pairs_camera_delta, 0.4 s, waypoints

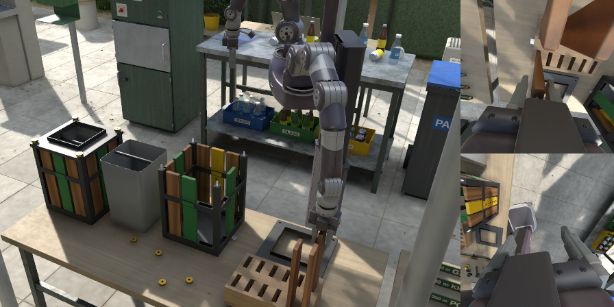R 8 -426 2078, -2 86 52, -1 -52 86, 94. L 305 290 1505, -2 86 51, -90 -24 37, 37. Base. Camera 1323, 2 -86 -51

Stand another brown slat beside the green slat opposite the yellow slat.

R: position x=+0 y=+0 z=+0 rotation rx=-0.1 ry=+0.0 rz=+0.0 | L: position x=-1 y=+0 z=+1 grip=-37 | base forward=+0 left=+0 turn_left=+0.0
